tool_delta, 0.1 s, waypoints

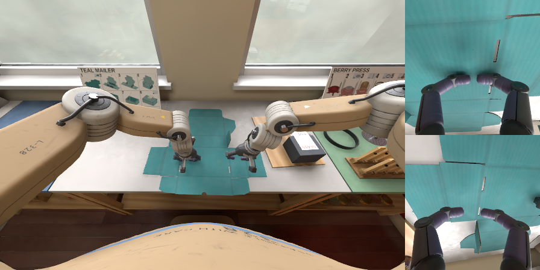R 157 553 297, -15 97 19, -99 -15 0, 29, tips 0 -23 130, 0 22 130. L -71 606 317, 0 98 19, -100 -1 3, 9, tips 0 15 124, 0 -11 124. Base. Head 0 52. Camera 1402, 0 79 62, 100 0 0

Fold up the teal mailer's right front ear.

R567474489501501500501t500500500i500500500 L504499509501500500513t500505506i500493506 B500501500 E501500
